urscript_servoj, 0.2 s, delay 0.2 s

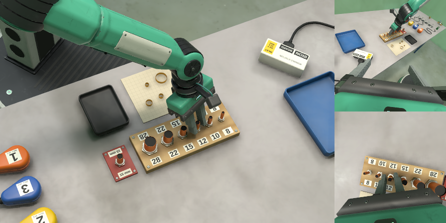R joints -65 144 35 97 -96 41 75, 673 -307 42, 33 -7 -94, -22 -97 0, 22. L joints 48 30 -25 108 -94 87 -23, 585 99 240, 12 -78 -61, -98 -20 5, 110. Torso joints 640. Camera 859 -941 1190, -20 47 -86, 87 49 7
servoj([-1.1401, 2.5125, 0.6065, 1.6898, -1.6678, 0.7197, 1.3033]) # right
rq_move(205) # right
servoj([0.8293, 0.5222, -0.4417, 1.8883, -1.6392, 1.5239, -0.3981]) # left
rq_move(0) # left
set_torso([0.640])

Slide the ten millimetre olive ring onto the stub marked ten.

servoj([-1.0595, 2.4901, 0.6057, 1.7564, -1.6387, 0.7607, 1.2912]) # right
servoj([0.8288, 0.5226, -0.4413, 1.8903, -1.6392, 1.5238, -0.3973]) # left
